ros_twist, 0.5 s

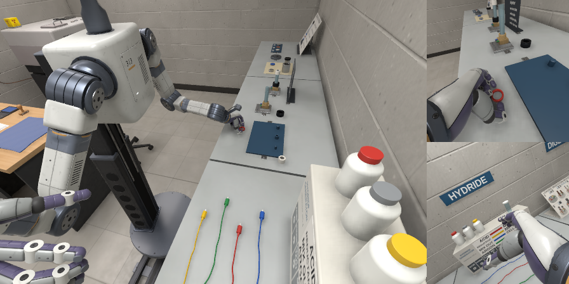R 262 -539 1273, 82 45 -35, 54 -82 21, 96, tips 15 -12 123, 21 106 124, 4 106 125, -13 107 122, -28 104 102. L 502 224 847, 50 -10 -86, -20 -98 0, 24, tips 17 -20 106, 17 -74 107, 6 -44 74, -10 -40 66, -22 -39 60. Base. Camera 464 -655 1513, -11 75 -65, 99 9 -6

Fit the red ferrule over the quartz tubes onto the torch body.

right_twist: {linear: {x: 0.000, y: 0.000, z: 0.000}, angular: {x: 0.00, y: 0.00, z: 0.00}}
right_gripper: {position: 0.096}
right_thumb: {thumb_x: 0.000, thumb_y: 0.000, thumb_z: 0.000}
right_index: {index_x: 0.000, index_y: 0.000, index_z: 0.000}
right_middle: {middle_x: 0.000, middle_y: 0.000, middle_z: 0.000}
right_ring: {ring_x: 0.000, ring_y: 0.000, ring_z: 0.000}
right_little: {little_x: 0.000, little_y: 0.000, little_z: 0.000}
left_twist: {linear: {x: 0.000, y: 0.001, z: -0.001}, angular: {x: 0.00, y: 0.00, z: 0.00}}
left_gripper: {position: 0.014}
left_thumb: {thumb_x: 0.000, thumb_y: -0.011, thumb_z: -0.001}
left_index: {index_x: 0.002, index_y: 0.020, index_z: 0.000}
left_middle: {middle_x: 0.000, middle_y: 0.000, middle_z: 0.000}
left_ring: {ring_x: 0.000, ring_y: 0.000, ring_z: 0.000}
left_little: {little_x: 0.000, little_y: 0.000, little_z: 0.000}
cmd_vel: {linear: {x: 0.000, y: 0.000}, angular: {z: 0.000}}
